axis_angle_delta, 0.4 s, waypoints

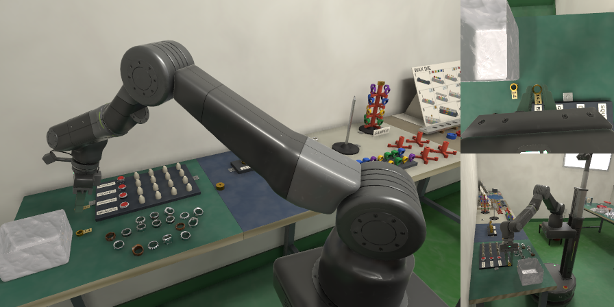R 536 584 854, -6 35 -93, 99 17 1, 19. Base. Camera -218 316 1358, 86 -22 -47, -27 -96 -3

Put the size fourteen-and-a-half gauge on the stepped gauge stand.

position: 1.5 -6.0 7.0; gripper: 0.0
base: 0.0 0.0 0.0
